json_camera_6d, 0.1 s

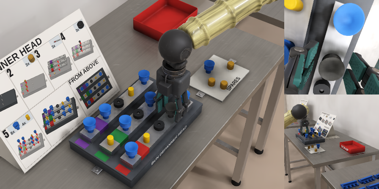R 85 41 1284, 0 71 70, 80 42 -43, 54. Base. Camera 1871, 0 -71 -70
{"arm": {"position": [0.085, 0.041, 1.284], "rotation": [0.599, -0.564, 0.569, 0.801, 0.420, -0.427], "gripper": 0.054}, "base": [0.000, 0.000, 0.000]}

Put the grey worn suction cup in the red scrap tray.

{"arm": {"position": [0.085, 0.041, 1.284], "rotation": [0.599, -0.563, 0.569, 0.801, 0.420, -0.427], "gripper": 0.021}, "base": [0.000, 0.000, 0.000]}
